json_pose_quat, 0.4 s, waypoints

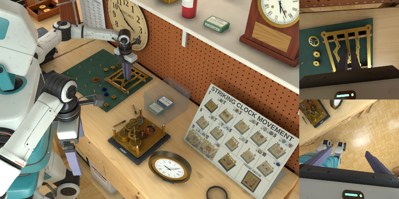R 301 -265 412, 0 0 -100, 0 -100 0, 128. L 462 512 31, -1 0 -100, 66 -75 0, 12. Base. Camera 465 -866 1199, 6 71 -70, 100 -10 -1
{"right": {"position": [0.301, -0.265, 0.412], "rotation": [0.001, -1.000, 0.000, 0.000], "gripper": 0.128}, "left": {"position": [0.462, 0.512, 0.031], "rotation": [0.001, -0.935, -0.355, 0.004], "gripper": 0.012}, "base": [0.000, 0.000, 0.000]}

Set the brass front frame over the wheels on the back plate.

{"right": {"position": [0.302, -0.264, 0.411]}, "left": {"position": [0.465, 0.483, 0.104], "rotation": [0.000, -0.932, -0.362, 0.001], "gripper": 0.000}, "base": [0.000, 0.000, -0.001]}
